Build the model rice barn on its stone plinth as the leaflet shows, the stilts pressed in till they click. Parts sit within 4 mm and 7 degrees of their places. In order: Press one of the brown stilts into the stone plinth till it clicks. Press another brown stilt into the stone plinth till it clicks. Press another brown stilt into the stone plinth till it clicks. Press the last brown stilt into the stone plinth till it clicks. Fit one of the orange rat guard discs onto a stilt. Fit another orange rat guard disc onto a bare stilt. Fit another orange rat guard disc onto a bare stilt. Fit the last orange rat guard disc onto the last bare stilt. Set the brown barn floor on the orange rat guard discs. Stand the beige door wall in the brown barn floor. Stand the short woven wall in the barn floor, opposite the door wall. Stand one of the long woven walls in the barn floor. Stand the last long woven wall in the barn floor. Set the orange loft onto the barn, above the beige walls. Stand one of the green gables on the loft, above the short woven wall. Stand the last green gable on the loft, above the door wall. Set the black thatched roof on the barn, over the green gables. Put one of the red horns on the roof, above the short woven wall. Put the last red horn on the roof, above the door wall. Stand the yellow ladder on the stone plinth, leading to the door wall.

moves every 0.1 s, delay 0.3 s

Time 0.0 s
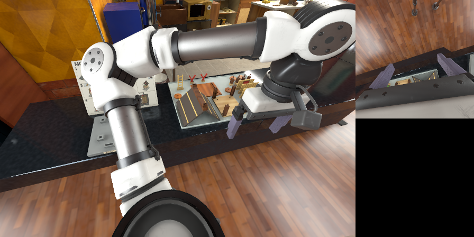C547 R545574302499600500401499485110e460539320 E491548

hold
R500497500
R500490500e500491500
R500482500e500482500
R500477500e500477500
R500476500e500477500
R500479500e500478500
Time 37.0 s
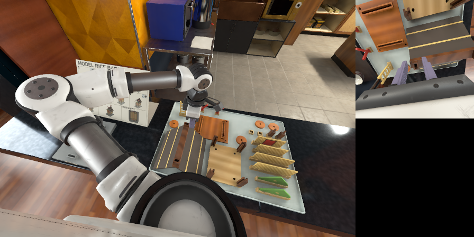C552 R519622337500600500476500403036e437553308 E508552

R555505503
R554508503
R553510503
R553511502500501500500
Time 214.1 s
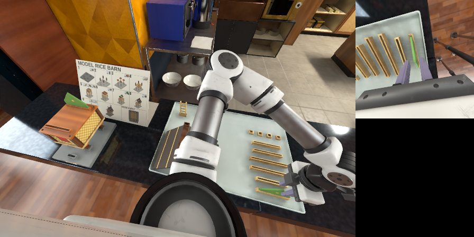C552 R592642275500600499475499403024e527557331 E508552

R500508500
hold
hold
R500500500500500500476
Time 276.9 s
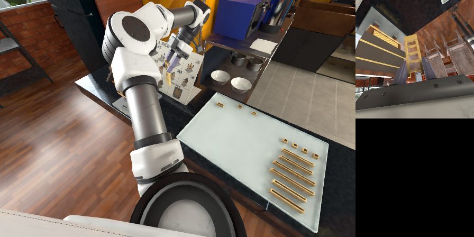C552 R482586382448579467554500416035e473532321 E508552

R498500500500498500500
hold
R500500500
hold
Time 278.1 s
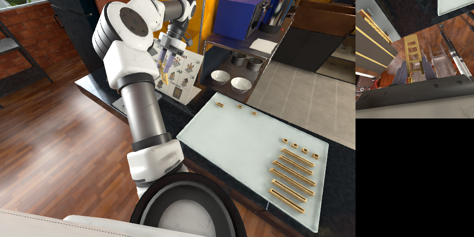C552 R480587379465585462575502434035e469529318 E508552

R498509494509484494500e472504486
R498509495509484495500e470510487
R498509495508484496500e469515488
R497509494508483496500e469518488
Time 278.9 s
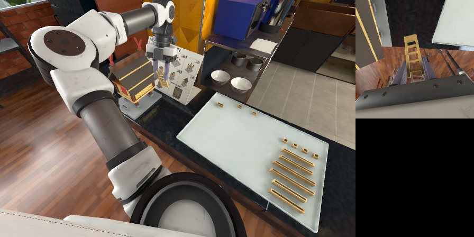C552 R478594374493597476597501476035e445536306 E508552

R494509493503482499500e483511489
R493510494502481500500
R494509494501481500500
R494509493500482500500
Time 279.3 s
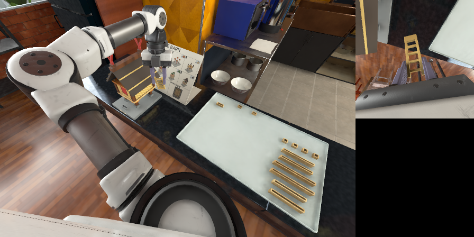C552 R476598371500598482600500502035e436542301 E508552

R493509493500482500500e488511491
R493509494500481500500e487515491
R493510494500481499500e489510490
R493509494500481499500
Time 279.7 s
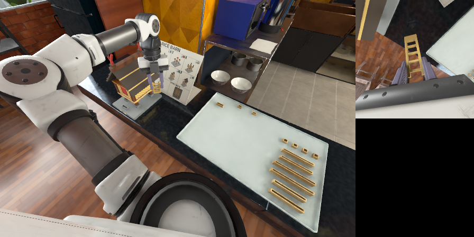C552 R473602368505598483595500530035e432543297 E508552

R493508493499482499500
R493508494499482499500
R493509495498482498500
R493509495498481497500
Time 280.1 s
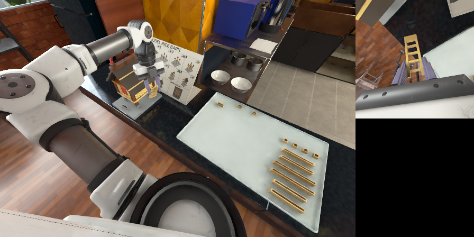C552 R470605366511598485583500555035e428546292 E508552

R493508496498481497500
R493508496498482497500
R493507496498482496500
R492507496498482496500
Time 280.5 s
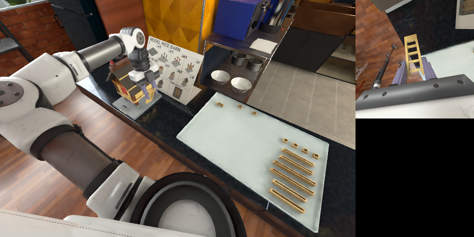C552 R467609364518597486564499576035e425547288 E508552

R492507496498482496500
R493508497498482495500
R493507498498482495500
R492507498499482495500
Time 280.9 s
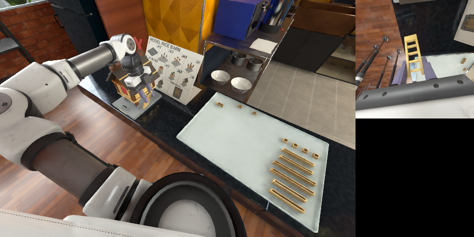C552 R464612362527596489542499591035e422548283 E508552

R492507498499482495500
R492507498499482494500
R491507499500483494500
R491507500501483494500
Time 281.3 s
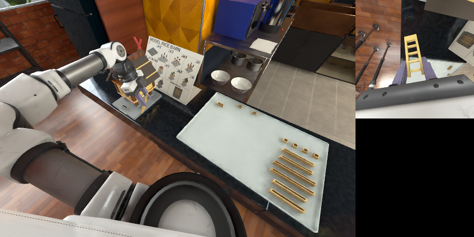C552 R461615361536593496516499599035e418551277 E508552

R492506500501482494500
R491506500501482494500
R490506500501482495500
R490506500501482495500
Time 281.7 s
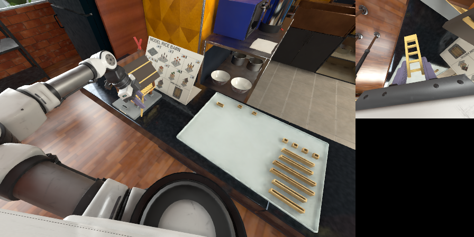C552 R458618361544589507489498599035e415553269 E508552

R490506500501482495500
R490506501501482495500
R489506501502482495500
R489506501502482496500
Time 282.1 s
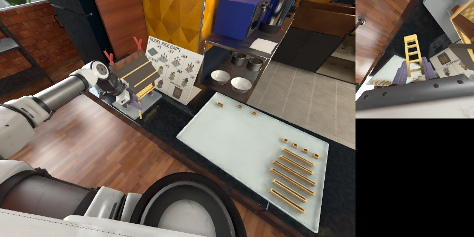C552 R453621361547586520463499593035e413555261 E508552

R489506501502482497500e498501483
R488505502502482497500e499499485
R486506504503482497500
R483506506503483498500
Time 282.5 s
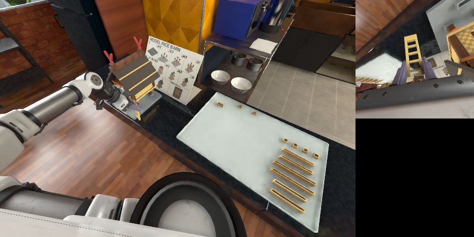C552 R449623361545582535439499579035e412555254 E508552

R477506513502487498500
R472506521501491499500
R468506527500495499500
R467505529
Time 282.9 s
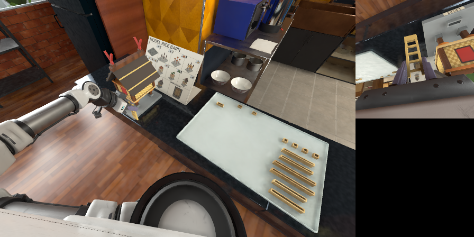C552 R441626365538579548422500562035e412554251 E508552

R467504530
R470504530
R476506529
R483506528
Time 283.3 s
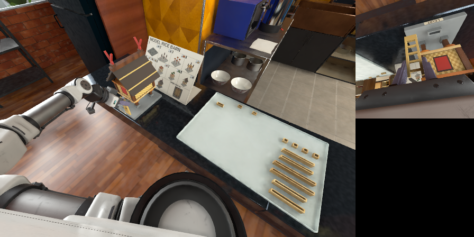C552 R427628377537579549419501559035e412562260 E508552

R489506524
R494505520
R497504511
hold
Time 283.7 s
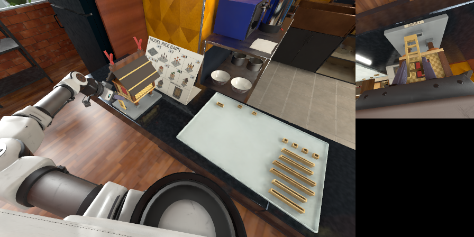C552 R419631388537579549419501559035e414568272 E508552

hold
hold
R502503501
R503506502
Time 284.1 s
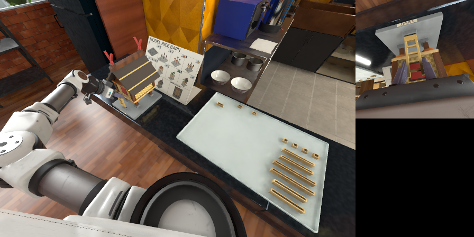C552 R418632391537579550419500559035e414569276 E508552

R503509502
R501509501
R500510500
R500509500
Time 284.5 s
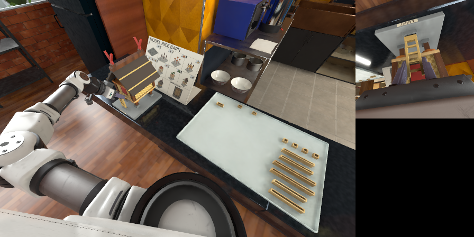C552 R419634392537579550419500559035e415570276 E508552

R500506500
hold
hold
R500501500499500500521
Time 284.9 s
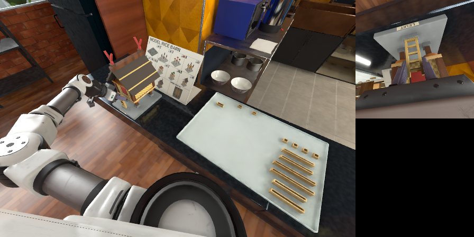C552 R419637392537579550419501559035e415572277 E508552

hold
hold
hold
hold
hold
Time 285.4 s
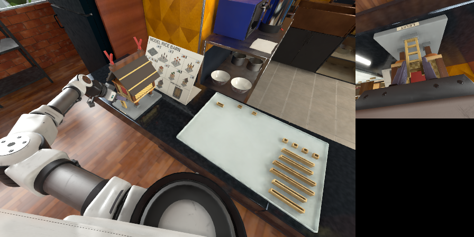C552 R419637392537579549419501559048e415572277 E508552

R498495497
R495488493
R491481488
R489477486
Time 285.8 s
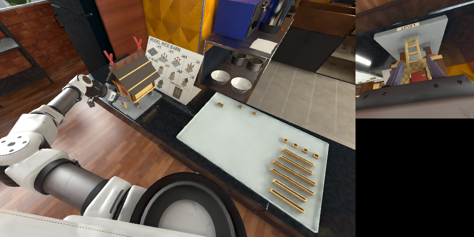C552 R419637392537579549419501559056e415571276 E508552

R488474484
R486471481e496488480
R484469479
R483468478
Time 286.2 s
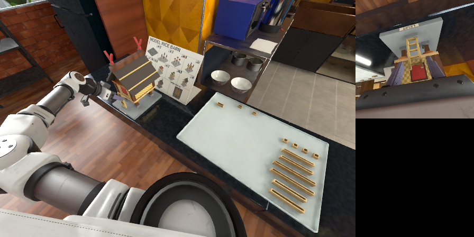C552 R415629387537579549419501559056e413566270 E508552

R486471480
R489477485
R493486491
R497494496
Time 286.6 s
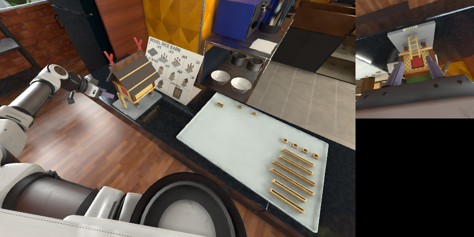C552 R409616378537579549419501559056e412561262 E508552

hold
hold
hold
hold
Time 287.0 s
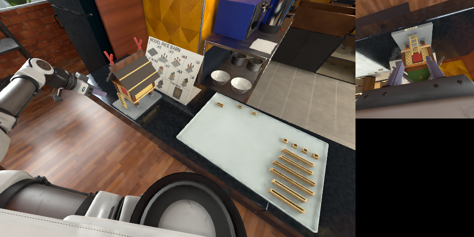C552 R406611374537579549419501559056e412559260 E508552

hold
hold
hold
hold
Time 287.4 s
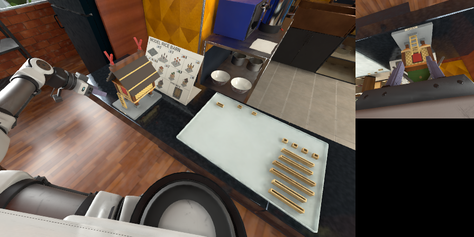C552 R406611374537579549419501559056e412559260 E508552

hold
hold
hold
hold
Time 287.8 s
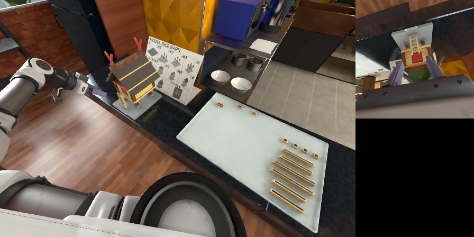C552 R406611374537579549419501559056e412559260 E508552

done
